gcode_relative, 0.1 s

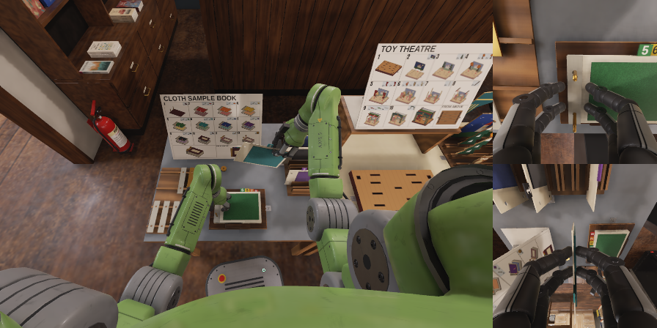R 490 -203 1021, 5 34 -94, -99 16 0, 0, tips 18 -8 145, 18 7 146, -18 7 146, -18 -8 146. L 387 56 847, 1 0 -100, -19 -98 0, 30, tips 18 23 146, 18 -23 147, -18 -22 147, -18 23 146. Base. Head -10 60. Camera 99 -12 1649, 49 -9 -87, -17 -98 0

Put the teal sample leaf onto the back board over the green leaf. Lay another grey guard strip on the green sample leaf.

T1 G91 G1 X-3.9 Y8.4 Z1.0
T2 G91 G1 X0.4 Y-0.7 Z9.6 A-0.1 B-0.5 C0.5 S58.7
T2 M100 (thumb) 0.0 5.9 0.1
T2 M100 (index) 0.0 -5.8 0.0
T2 M100 (middle) 0.0 -5.5 0.0
T2 M100 (ring) 0.0 5.8 0.0
